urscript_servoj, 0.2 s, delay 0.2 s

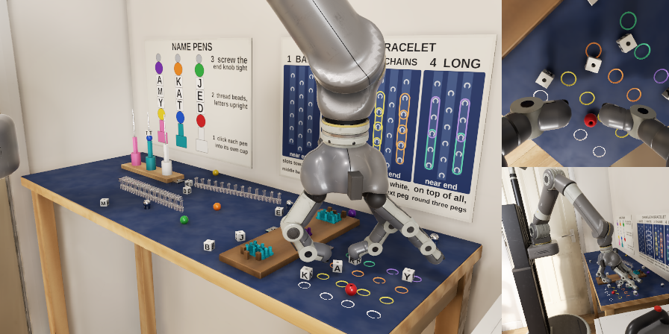R joints 59 43 4 100 -4 42 -22, 399 -460 42, 11 4 -99, 63 -77 4, 24, tips 0 -25 158, 30 123 159, 0 23 160, -30 124 157. Torso joints 762. Base. Camera -156 -706 336, 78 57 -26, 59 -81 0
servoj([1.0356, 0.7485, 0.0623, 1.7400, -0.0753, 0.7295, -0.3887])
rq_move(215)
set_thumb([0.000, -0.025, 0.158])
set_index([0.030, 0.123, 0.159])
set_middle([0.000, 0.023, 0.160])
set_ring([-0.030, 0.124, 0.157])
set_torso([0.762])
set_base([0.000, 0.000, 0.0000])

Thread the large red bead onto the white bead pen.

servoj([1.0476, 0.7948, 0.0125, 1.7064, -0.0082, 0.6881, -0.2717])
rq_move(214)
set_index([0.030, 0.125, 0.156])
set_middle([0.000, 0.022, 0.160])
set_base([0.000, 0.000, -0.0002])
